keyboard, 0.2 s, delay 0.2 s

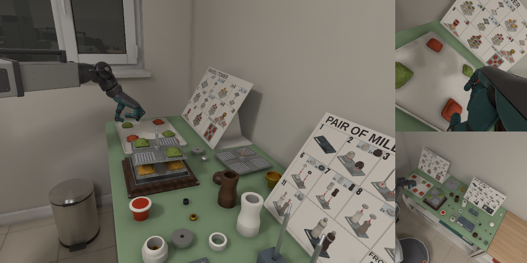R -269 377 943, -7 100 -6, 94 8 34, 26, tips 16 17 107, 16 79 105, 7 36 87, -9 31 78, -18 32 70. Base. Camera 452, 2 40 92, 100 -4 0

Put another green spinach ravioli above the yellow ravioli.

> a19 f10 w43 q1
